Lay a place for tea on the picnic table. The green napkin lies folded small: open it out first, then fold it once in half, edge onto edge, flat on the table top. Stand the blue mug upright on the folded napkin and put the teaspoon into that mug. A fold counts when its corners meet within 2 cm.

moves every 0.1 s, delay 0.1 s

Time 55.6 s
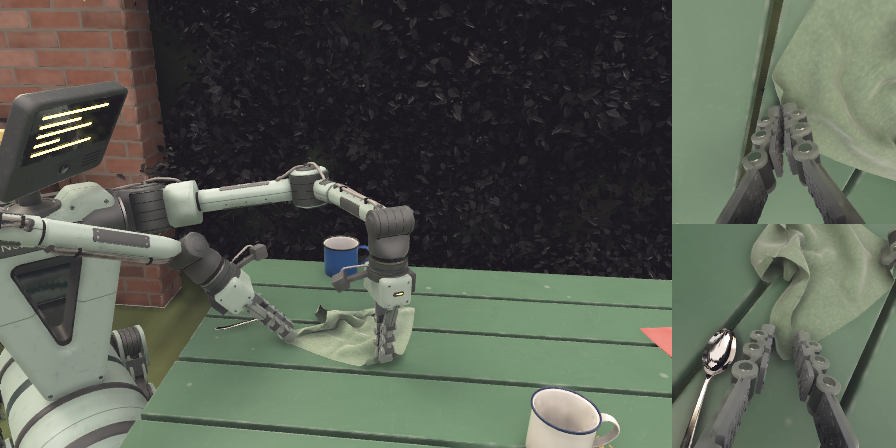C522 R478636453565574519529500404022e382557388 L524635434500600500465500594002e488583511

L501500500500500500540
L501501500500500500540
L500501500500500500540
L500501500500500501540
L500500500500500501540
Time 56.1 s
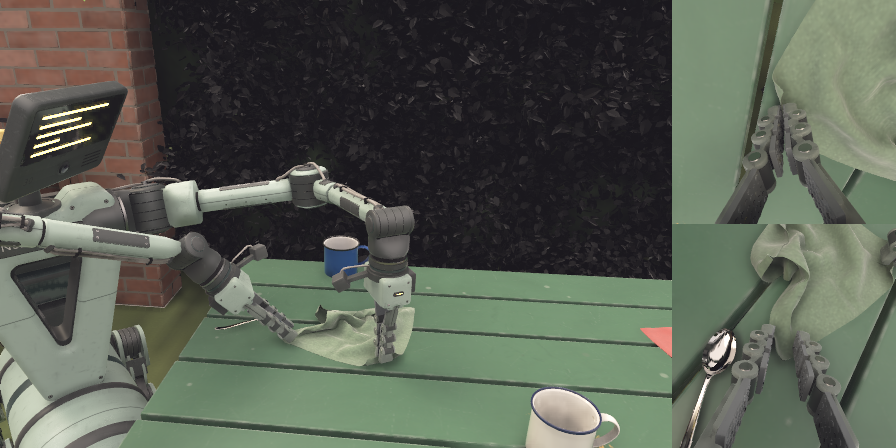C522 R478636453565574519529500404022e382557388 L524635434500600500465500594006e488583511

L500500499500500500537
hold
hold
hold
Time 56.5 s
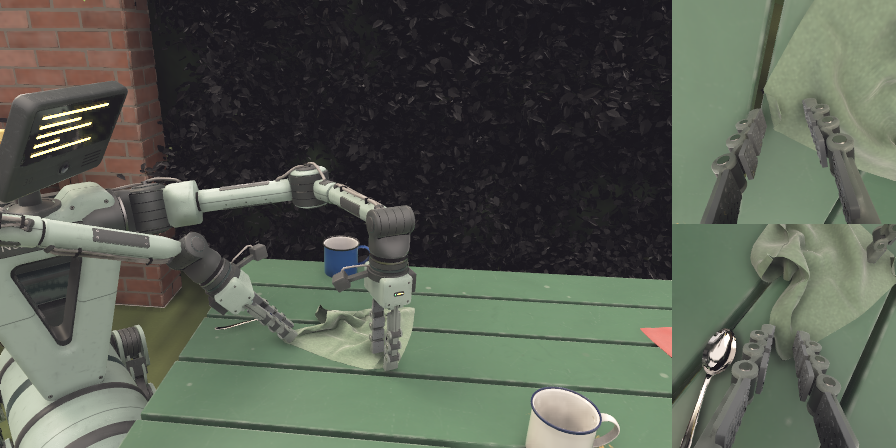C522 R478636453565574519529500404022e382557388 L524635434500600500465500594043e488583511

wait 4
L501501499
L507502491
L513502481
L516499476
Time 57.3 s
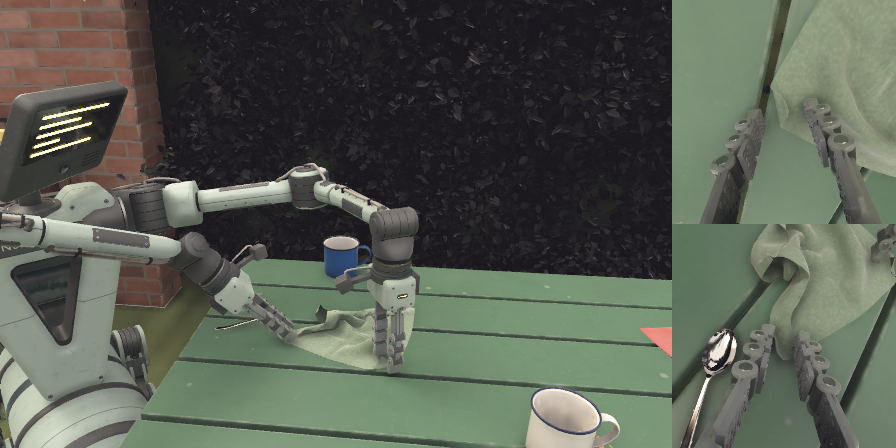C522 R478636453565574519529500404022e382557388 L526635431500600500465500594043e489583509

L516493478
L509476486500501499500
L499461498500502499500e497482494
L482463517500505500500e498485523
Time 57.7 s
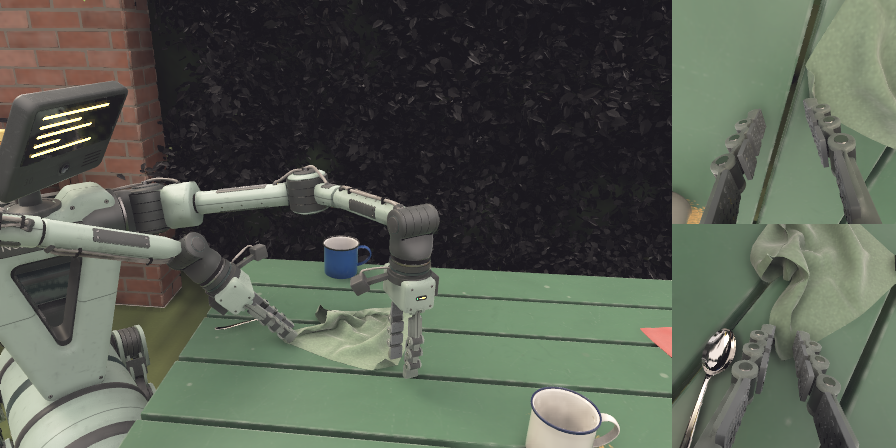C522 R478636453565574519529500404022e382557388 L530625424500600500466500594043e488578496

L467477535500508500500e499495549
L459487543500509500500
L456492544500508501500
L456496544501507501500
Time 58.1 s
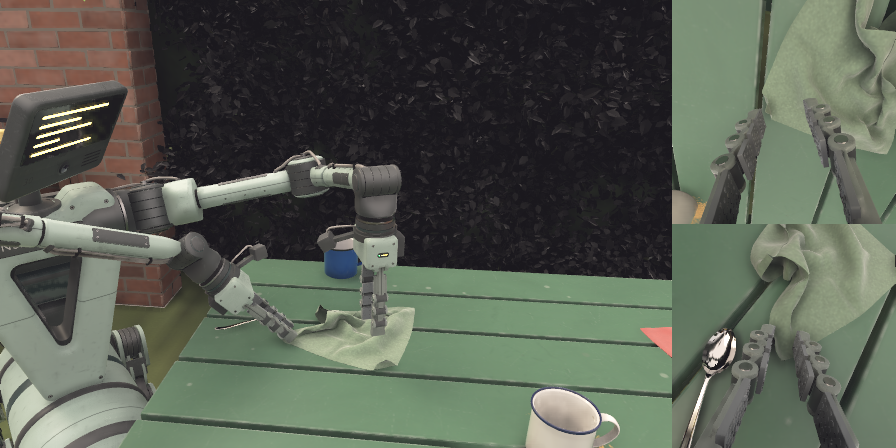C522 R478636453565574519529500404022e382557388 L514618440501600499478501598043e487579519

L455500545501506501500
L456503544501505502500
L459503541501504502500
L467503532501504502500
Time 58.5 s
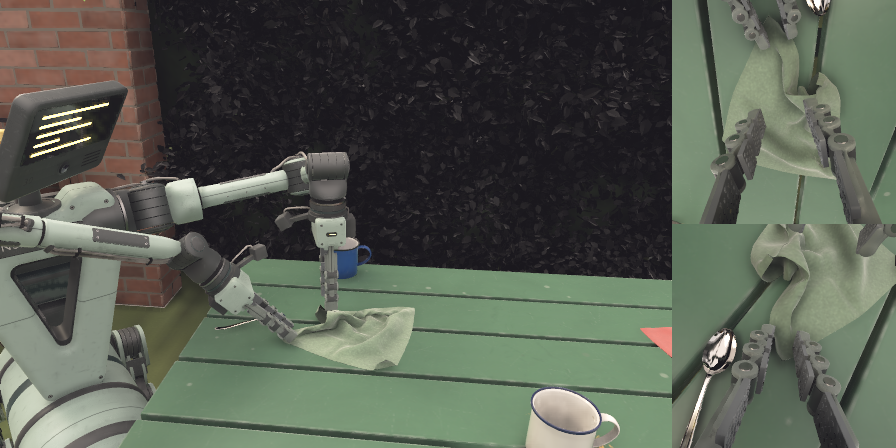C522 R478636453565574519529500404022e382557388 L495618459501600499486501599043e481585539

L477503522
L489502511501501501500
L496501504
hold
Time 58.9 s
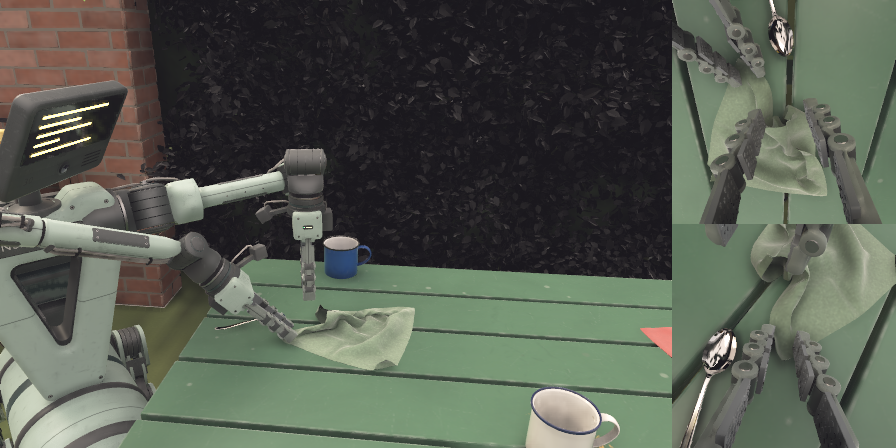C522 R478636453565574519529500404022e382557388 L489618465501600500488500599043e479587544

hold
L501501500500500501500
hold
L504503500500497500481
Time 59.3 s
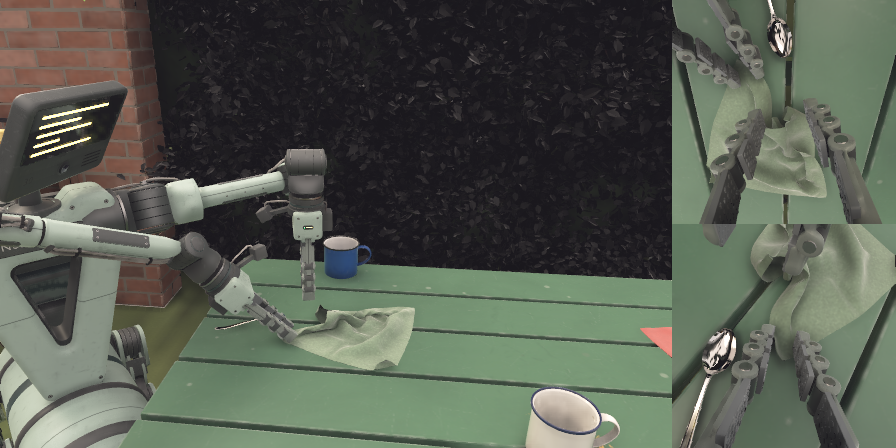C522 R478636453565574519529500404022e382557388 L489619465500600500488500599043e479587544

L511507500500493500500
L514510500500491500500
L512512500500492500500
L508512500500494500500
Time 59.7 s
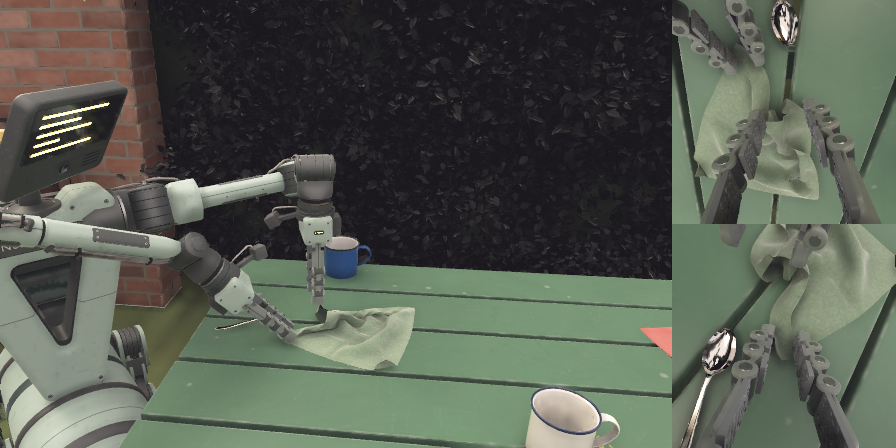C522 R478636453565574519529500404022e382557388 L494622465499600500477500597032e479588544

L504512500
L501512500
L500512500
L500509500
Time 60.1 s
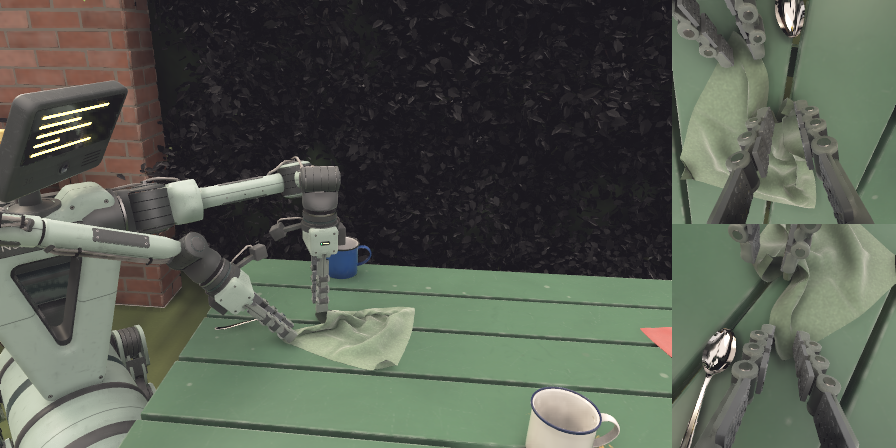C522 R478636453565574519529500404022e382557388 L495628465499600500475500597024e478589545

hold
hold
hold
L500500500500500500476
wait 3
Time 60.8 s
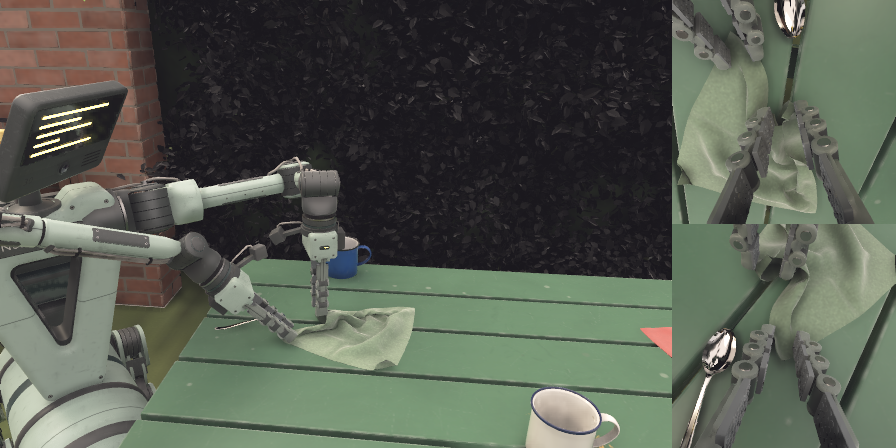C522 R478636453565574519529500404022e382557388 L494628465500600500475500597024e478589546

L501501500
hold
hold
hold
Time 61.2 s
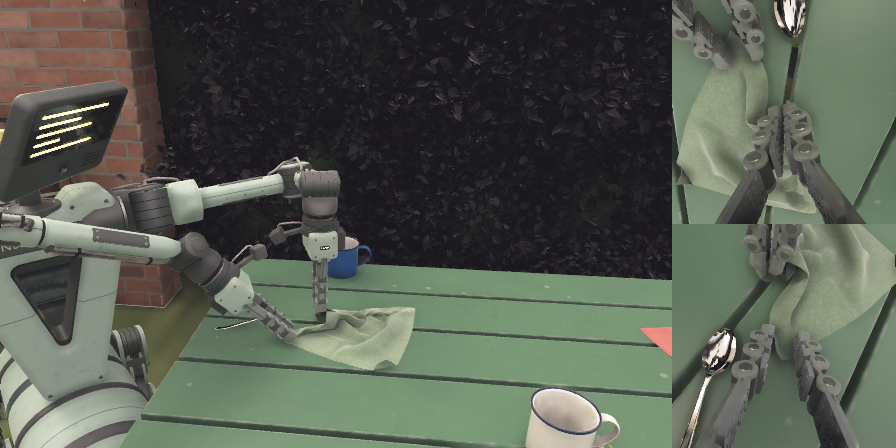C522 R478636453565574519529500404022e382557388 L495629465500600500475500597001e478589546

hold
L500500500
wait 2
L501497512500503500500
L502494524500507500500
L503495530500508500500
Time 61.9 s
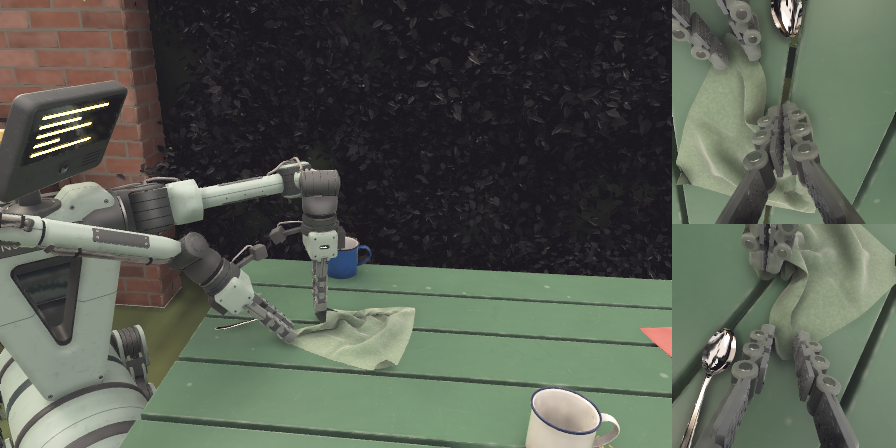C522 R478636453565574519529500404022e382557388 L495628469500600500478500598001e476590550

L502499530500507500500
L502502531500507500500
L503504530500507500500
L503506529501507500500e483512518
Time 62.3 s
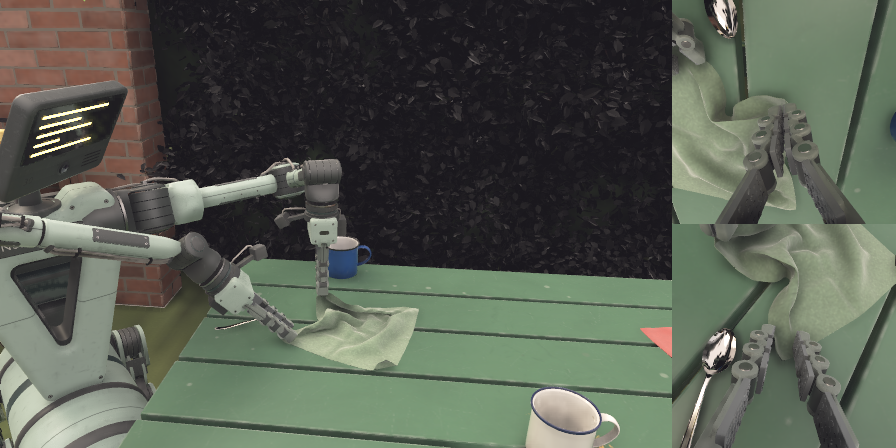C522 R478636453565574519529500404022e382557388 L496627482500600499489501599001e468594560

L502507529501507500500e483514517
L502509529501507501500
L502511527500507500500
L501513523500506500500
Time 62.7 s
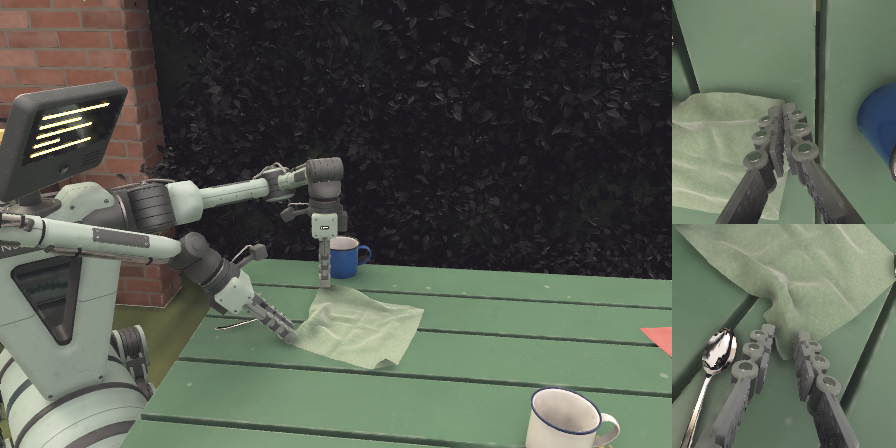C522 R478636453565574519529500404022e382557388 L497631495500600500500500600001e460600568

L502512518500505500500e486501511
L501508510
hold
hold
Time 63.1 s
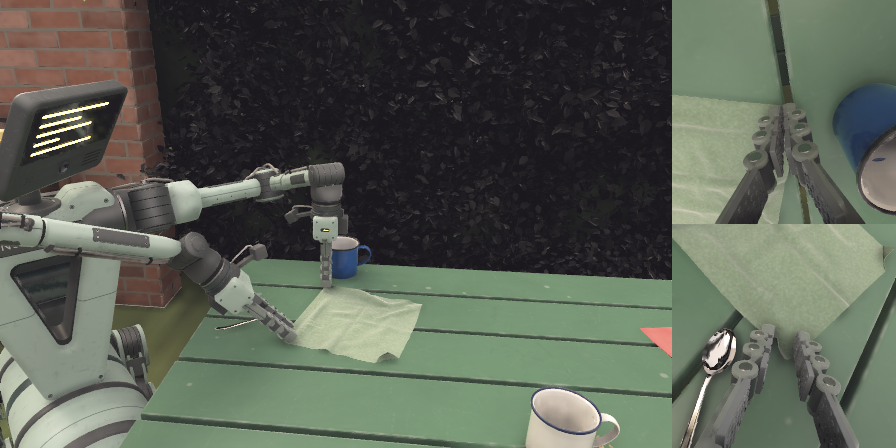C522 R478636453565574519529500404022e382557388 L497635502500600499506501600001e456600571

hold
L501500500501500500521
hold
hold
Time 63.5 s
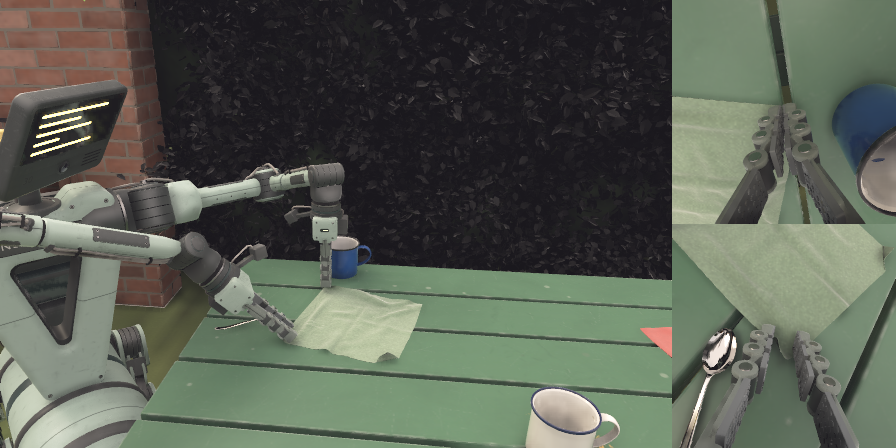C522 R478636453565574519529500404022e382557388 L497635501500600500506500600001e456600571

hold
hold
hold
hold
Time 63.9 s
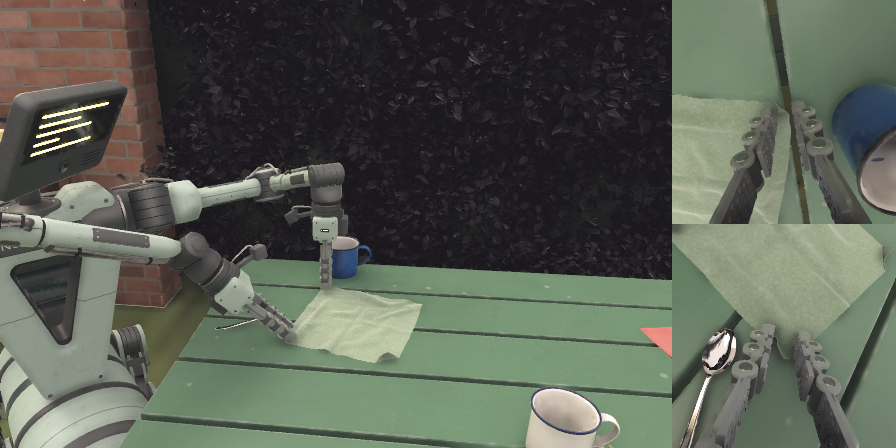C522 R478636453565574519529500404022e382557388 L497635502500600500506500600022e456600571

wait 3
R499499501
R500491501
R502484504500502501500 L502490499
R503483508500506500500 L505473497e510490493
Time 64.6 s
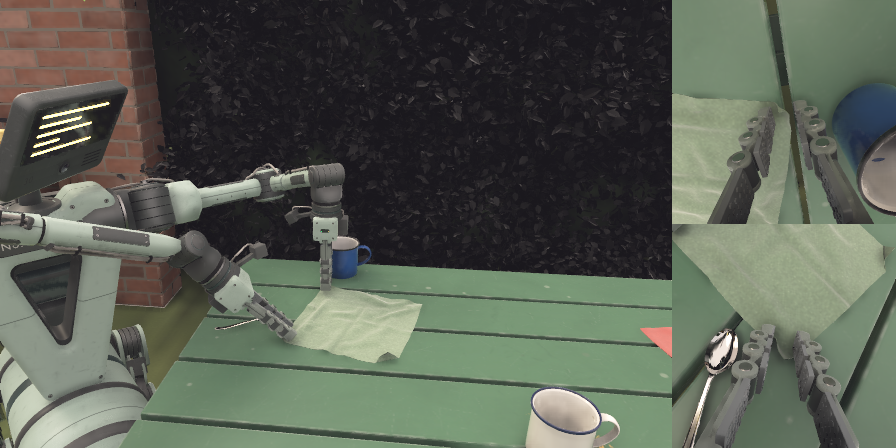C522 R478633453564574519528500404022e381555389 L497634502500600501506499600022e457600570

R504487513500508500500 L517468491500495500500
R505491515500509500500 L536477482500485500500
R504496512500507500500 L550488475500480500500
R502499506500504500500 L554496472500480500500
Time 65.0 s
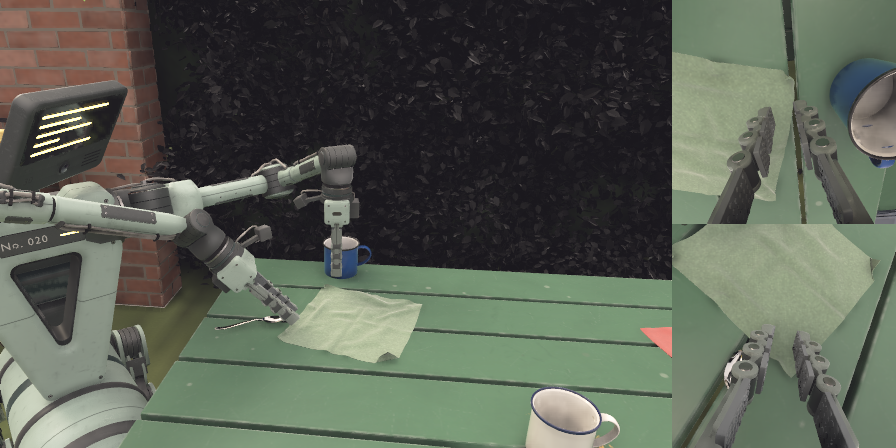C522 R480628459566575511517500401022e384551397 L509623496499600500491500600022e468593560

L554501472500481499500
L554506473500482499500
L546508477501485499500
L535507482501489498500e514491471
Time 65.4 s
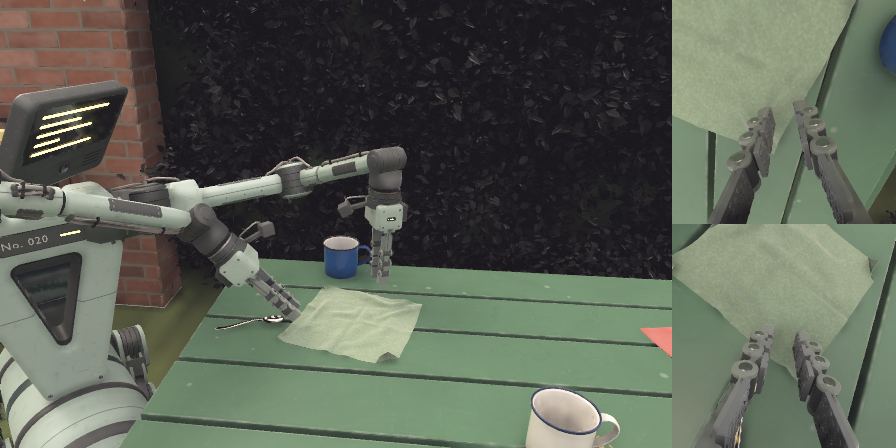C522 R480628459566575509514500401022e384551397 L532623484498600500465499593022e480589542

L522505490500493498500
L510502497
hold
L500500500
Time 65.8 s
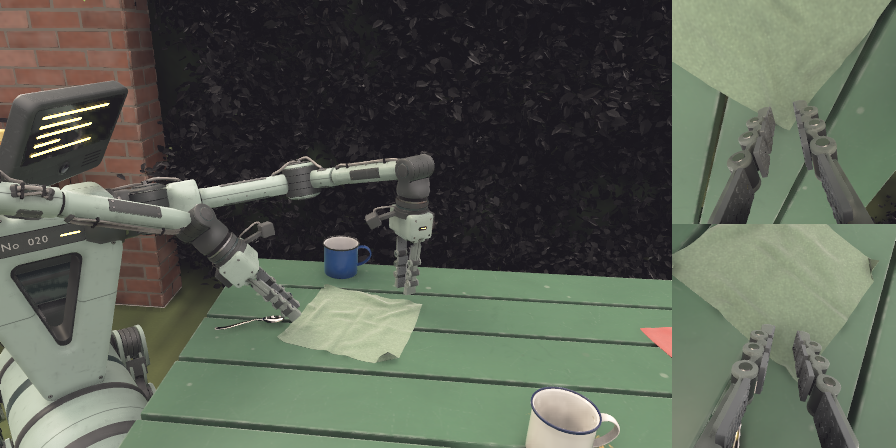C522 R480628459566575509514500401022e384551397 L539625480499600500457499590022e482587538

hold
R500505500 L505505502
R500514500501499500500 L513514505
R500518500 L515519506
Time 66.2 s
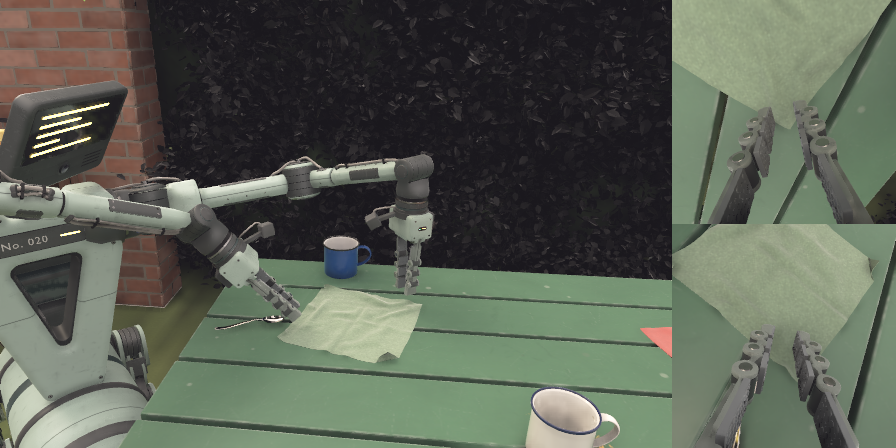C522 R480630459566575510515500401022e385553397 L541627481500600500457500590022e482588537

R500514500 L510518504
R499510500 L504514502
R499508500 L501512500
R500505500 L500510500
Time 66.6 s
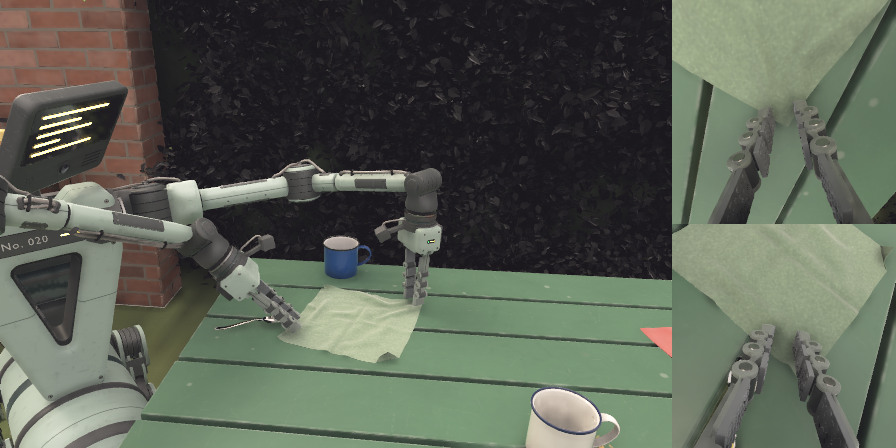C522 R480636459566575511515501401022e386555397 L545634482499600500457500590022e482589537

R500503501 L500507500
L500505500
hold
hold
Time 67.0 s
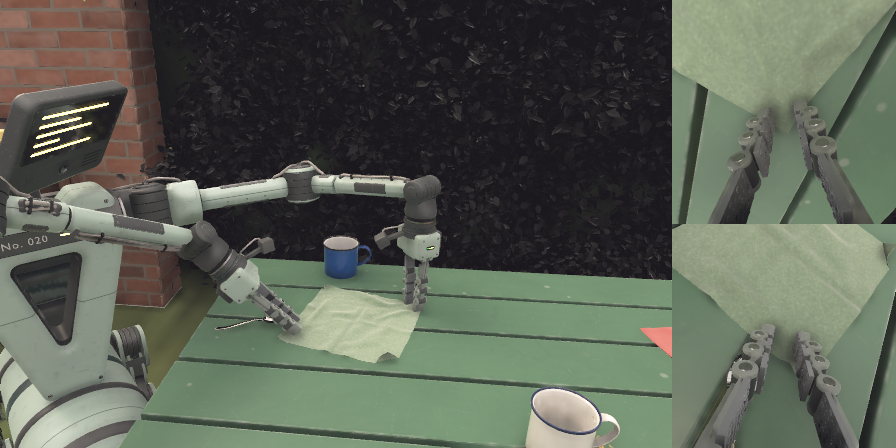C522 R480636459566574511515501401022e386555397 L544636482500600500457500590022e482589538

L500502501500500500490
L500502501500500500490
L500502500500500500490
L500502500500500500490
L500502500500500500494
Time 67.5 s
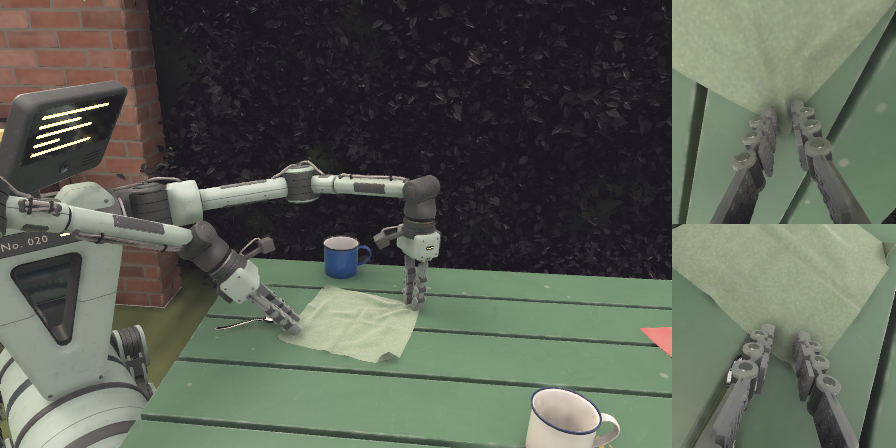C522 R480636459566574511515501401022e386555397 L544636482500600500457500590012e482590538

L501502500500500501494
L501502501501500501494
hold
L500501500500500500495
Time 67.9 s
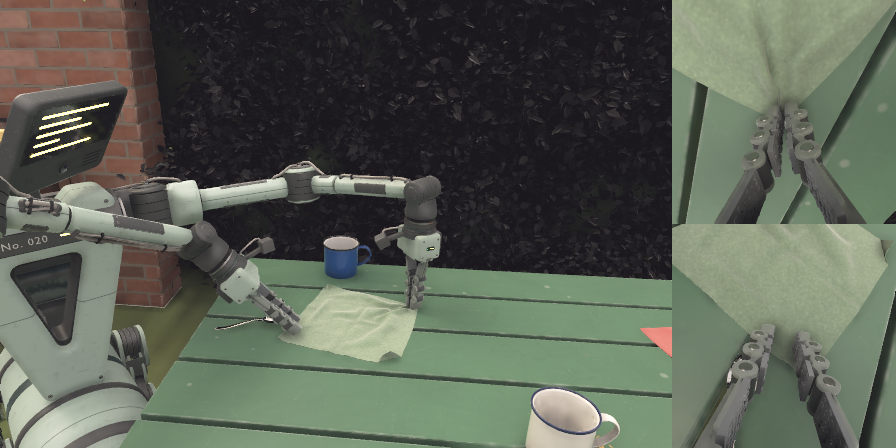C522 R480636459566574511515501401022e386555397 L545637482499600500457499590003e482590538

hold
hold
hold
hold
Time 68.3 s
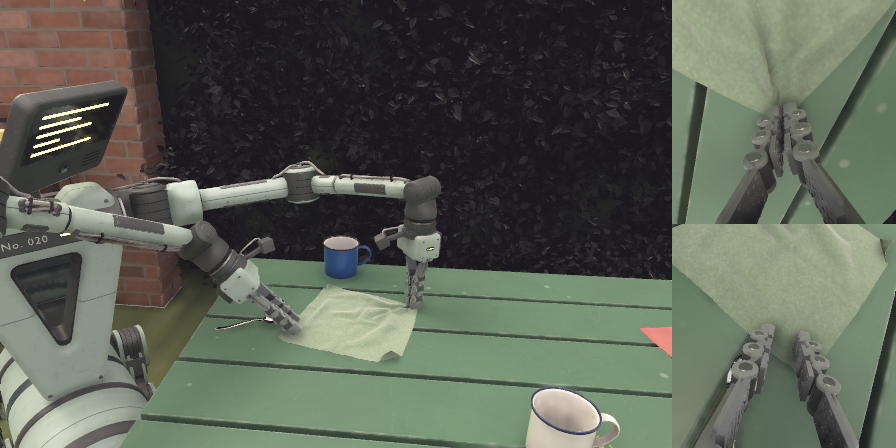C522 R480636459566574511515501401022e386555397 L544637482499600500457500590002e482590538

hold
L494486502500493500500
L488471504500486499500
L483465506500481499500
L479468507500478500500
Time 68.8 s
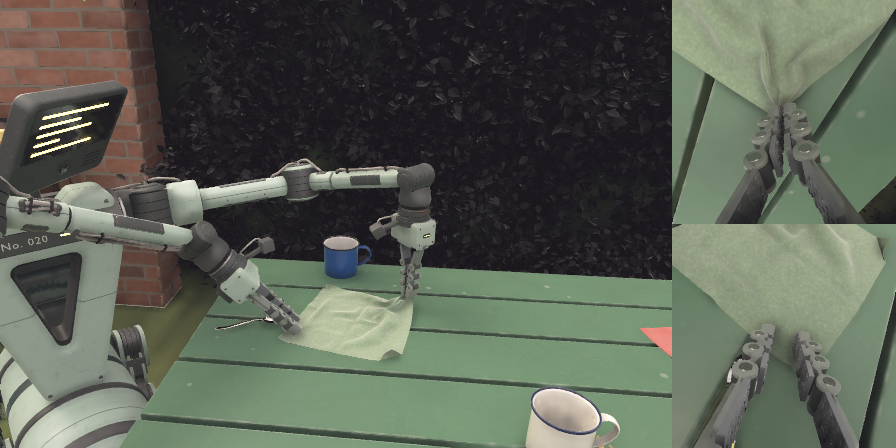C522 R480636459566574511515501401022e386555397 L540627484501600500441501581002e481589541

L475473508500476501500
L471478509500474501500
L467484510500471501500
L467489511500471502500
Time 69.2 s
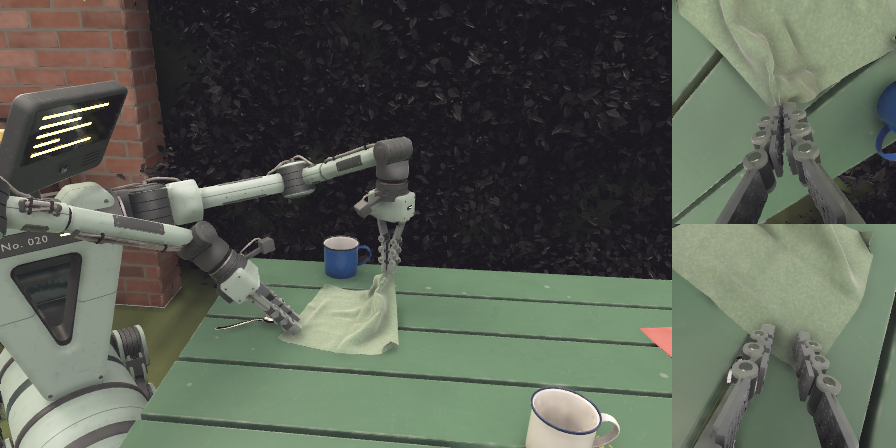C522 R480636459566574511515501401022e386555397 L529617487502600500418501557002e478589546

L477495508500480502500
L488499503500490501500
L494501501500494501500
L496501502500495501500
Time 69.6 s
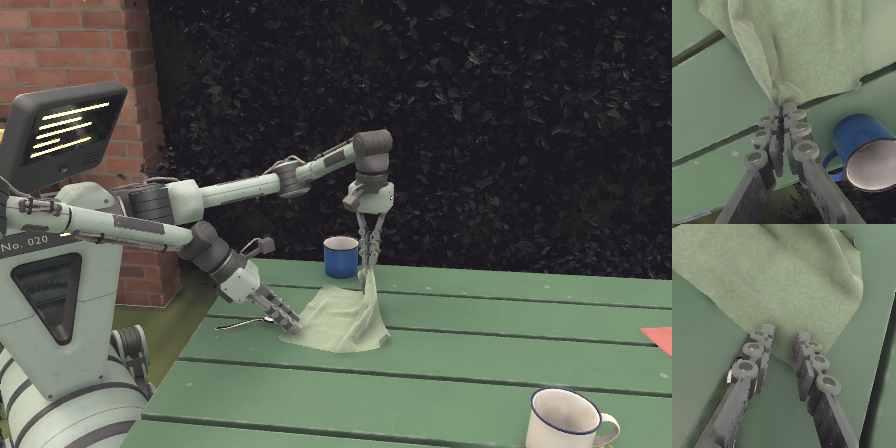C522 R480636459566574511515501401022e386555397 L520615490501600500406501533002e474590552

L496501502500496500500
L495501501500496500500
L495501501500496500500
L497502501500496501500
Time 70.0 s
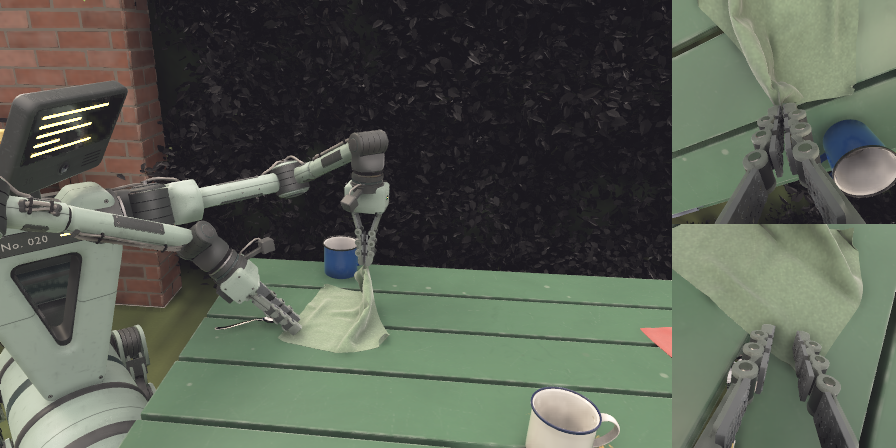C522 R480636459566574511515501401022e386555397 L518615491501600500404501527002e473591553

L498502500
L499501500500499500500
hold
hold
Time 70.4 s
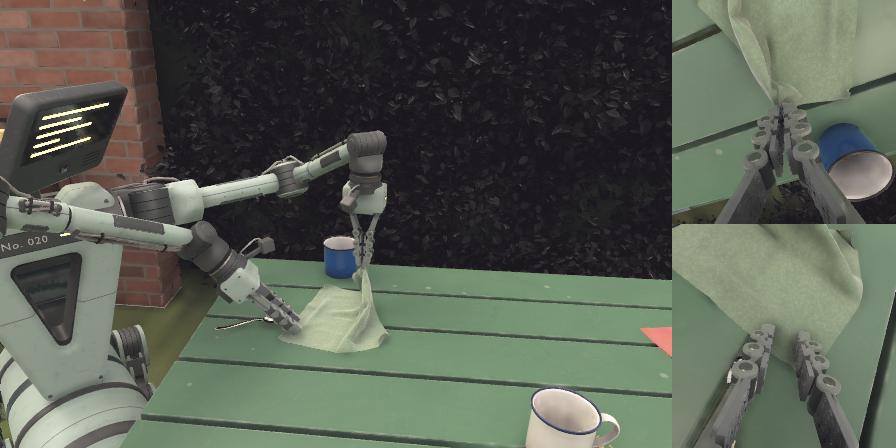C522 R480636459566574511515501401022e386555397 L517616491500600500403500524002e473591554

L500501500
hold
L500501500500499500500
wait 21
Le500500500
Le500500500
Le500500500
Le500500500
Le500500500
Le501500500
Le500500500
Le500499500
Le500499500
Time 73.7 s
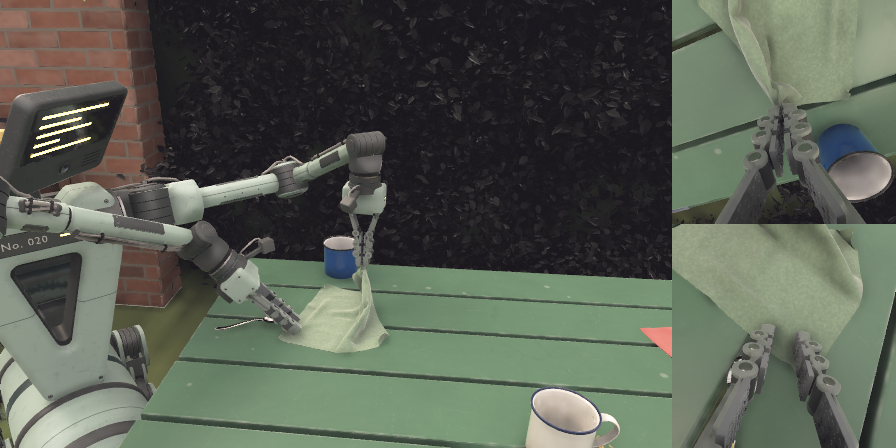C522 R480636459566574511515501401022e386555397 L517616491500600500403500524002e473591554

Le500500500
Le500500500
Le500500500
Le500500500
Le500500500
Le500500500
Le500500500
Le500500500
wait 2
L489502504500492500500
L477504509500483500500
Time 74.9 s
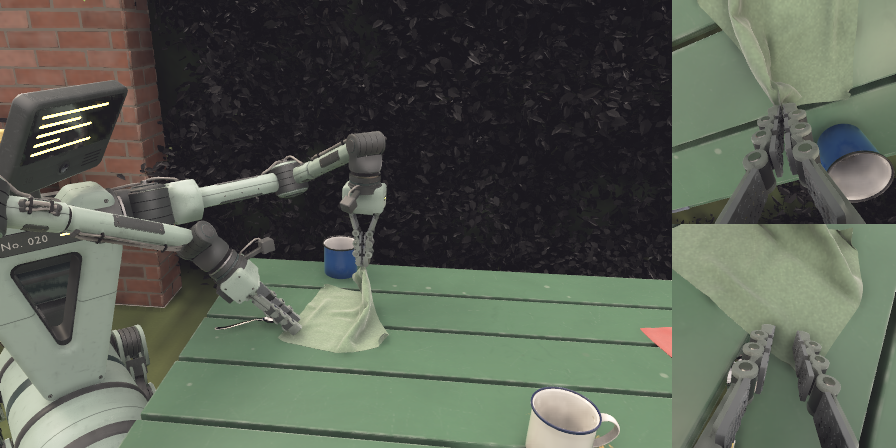C522 R480636459566574511515501401022e386555397 L517616491500600500402500522002e472591555

L472507512500479501500
L472509512500479502500
L473512511500479501500
L475514510500480501500
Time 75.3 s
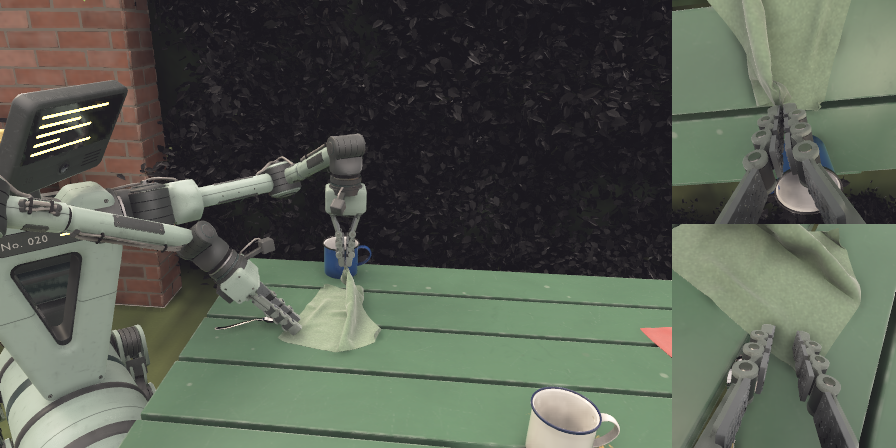C522 R480636459566574511515501401022e386555397 L505619496501600500400500492002e465594564

L479515509500482501500
L484515507500485501500
L490516505500489501500
L495518502500492501500
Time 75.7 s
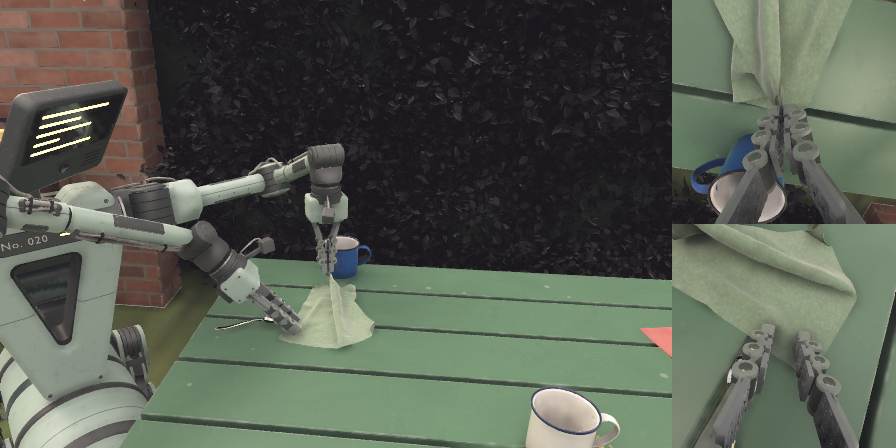C522 R480636459566574511515501401022e386555397 L496626499500600500406500467002e458596570

L500516500500496500500
L504512498
L506510497
L507508497
